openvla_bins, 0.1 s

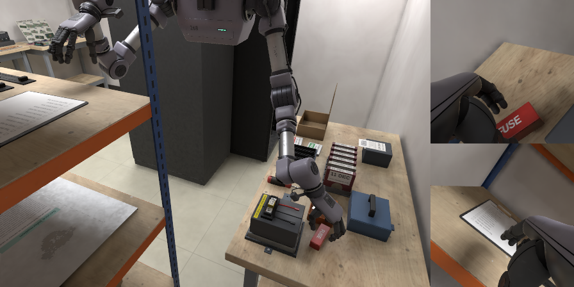R -408 -254 821, -12 95 31, -32 25 -91, 96, tips 15 -12 123, 26 105 124, 5 106 125, -16 106 122, -40 102 103. L 356 293 898, 0 85 52, -78 -33 54, 47, tips 15 -16 124, 23 -78 125, 5 -78 125, -11 -40 66, -27 -38 60. Base. Camera 755, 0 -85 -52

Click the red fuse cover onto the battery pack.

128 128 128 128 128 128 255 128 128 128 128 128 128 128 128 128 128 128 128 128 128 128 128 132 130 128 128 128 124 128 128 128 128 128 128 128 128 128 128 128 128 128 128 128 128 128 128
